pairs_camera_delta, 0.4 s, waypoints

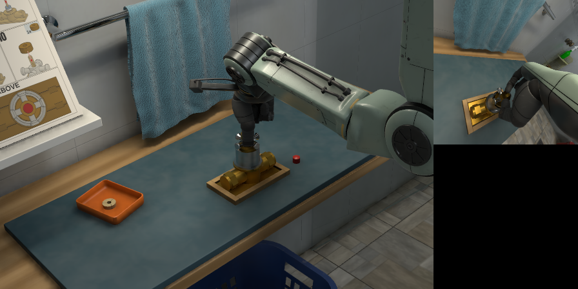R 65 -14 1326, 6 84 53, 13 -54 83, 8, tips 20 37 129, 25 74 131, 8 54 75, -14 51 67. Camera 814, -6 -85 -53

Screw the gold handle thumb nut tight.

position x=+1 y=+0 z=+0 rotation rx=+0.2 ry=+4.8 rz=+3.0 grip=-8 thumb thumb_x=+9 thumb_y=+28 thumb_z=-16 index index_x=+5 index_y=-27 index_z=-18 middle middle_x=+0 middle_y=-1 middle_z=+1 ring ring_x=+0 ring_y=+0 ring_z=+0
